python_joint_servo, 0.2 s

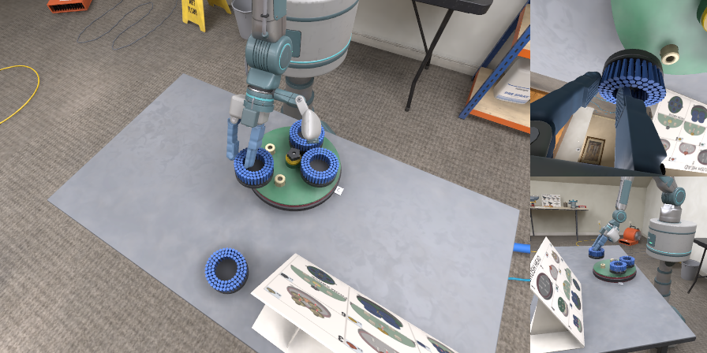R joints -20 49 120 17 -25 -6, 592 171 133, 57 8 -82, -14 99 0, 29. Torso joints 292. Base. Camera 871 437 694, -41 -31 -86, -54 84 -5
arm.servo_j([-0.348, 0.849, 2.095, 0.304, -0.431, -0.106])
arm.gripper.move(0.029)
torso.move(0.292)
base.move(0.000, 0.000, 0.000)

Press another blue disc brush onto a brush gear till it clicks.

arm.servo_j([-0.401, 0.826, 2.127, 0.140, -0.434, -0.037])
arm.gripper.move(0.000)
